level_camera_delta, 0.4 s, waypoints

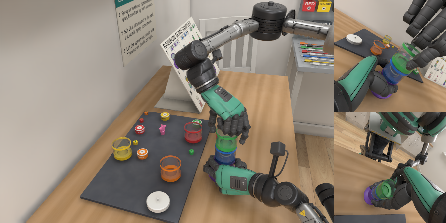R 137 417 549, 0 100 0, 80 0 -60, 45, tips 15 5 124, 15 88 125, 6 44 74, -10 40 66, -21 39 59. L 133 519 563, -2 36 93, 100 -2 3, 39, tips 15 -16 124, 24 -69 125, 7 -73 125, -10 -44 55, -22 -42 51. Base. Camera 558, -2 53 85, 100 4 0

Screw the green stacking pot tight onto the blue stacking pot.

R500500501501500500493t500505500i500495500m500500500r500500500l500500499 L500500500501500500485t502465490i498517495m499515495r500500500l500500500 B500500500
